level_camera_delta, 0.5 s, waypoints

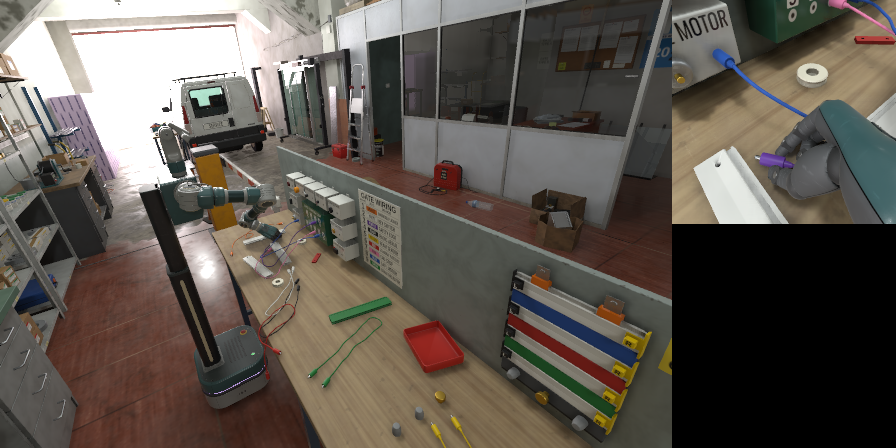R -447 888 1746, 28 81 52, 86 3 -50, 2, tips 15 35 125, 16 59 126, 7 44 71, -10 40 63, -21 40 57. Base. Camera 1763, -5 44 90, 99 11 0

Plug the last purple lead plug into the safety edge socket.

R495480500500500500498t502524491i504476490m500500494r500500495l500502496 B500501500
